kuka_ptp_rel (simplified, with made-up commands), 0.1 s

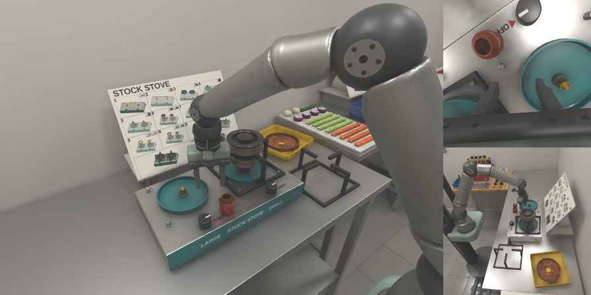R joints -26 27 -11 97 6 57 38, 542 159 129, 0 0 -100, 42 91 0, 57. Torso joints 495. Camera 63 417 569, 73 -46 -51, -54 -84 -2

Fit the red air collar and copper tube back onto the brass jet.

PTP_REL {A1 -0.36, A2 -2.85, A3 0.36, A4 2.55, A5 -0.75, A6 0.12, A7 -1.41}
